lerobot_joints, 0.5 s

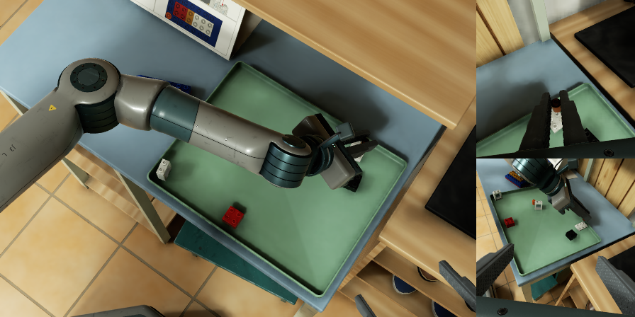R joints 27 66 5 119 -76 83 -19, 528 -356 244, 41 64 -65, 84 -54 0, 128. L joints 79 3 -88 83 -146 66 67, 769 -175 84, 70 -29 -65, -39 -92 -1, 14. Torso joints 668. Camera 293 -239 1140, 27 22 -94, 59 -81 -2
{"right_j1.pos": 27.3, "right_j2.pos": 65.7, "right_j3.pos": 4.5, "right_j4.pos": 118.9, "right_j5.pos": -75.9, "right_j6.pos": 82.7, "right_j7.pos": -19.5, "right_grip.pos": 100, "left_j1.pos": 78.8, "left_j2.pos": 2.8, "left_j3.pos": -87.7, "left_j4.pos": 82.5, "left_j5.pos": -145.6, "left_j6.pos": 65.8, "left_j7.pos": 66.5, "left_grip.pos": 11, "t1.pos": 667.6}

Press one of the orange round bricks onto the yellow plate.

{"right_j1.pos": 27.3, "right_j2.pos": 65.8, "right_j3.pos": 4.6, "right_j4.pos": 118.8, "right_j5.pos": -75.9, "right_j6.pos": 82.8, "right_j7.pos": -19.5, "right_grip.pos": 100, "left_j1.pos": 80.0, "left_j2.pos": 26.4, "left_j3.pos": -88.9, "left_j4.pos": 103.9, "left_j5.pos": -135.4, "left_j6.pos": 52.7, "left_j7.pos": 51.2, "left_grip.pos": 0, "t1.pos": 666.9}
